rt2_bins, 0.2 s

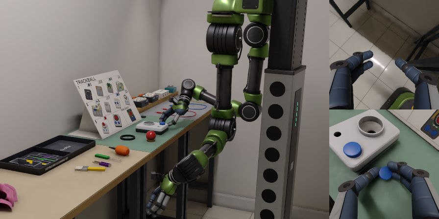R 476 -28 820, 51 49 -71, 80 -56 20, 18, tips 0 -18 145, 12 15 145, -12 21 147. L 211 553 659, 44 37 -82, 64 -77 0, 44, tips 0 31 145, 12 -30 147, -12 -30 146. Base. Camera -529 1839 1379, 46 -86 -22, -88 -48 2

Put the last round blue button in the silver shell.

0 128 128 131 128 128 128 247 128 127 129 128 128 128 128 129 129 128 128 128 128 128 128 165 128 128 128 128 128 128 128 128 128 128 128 128
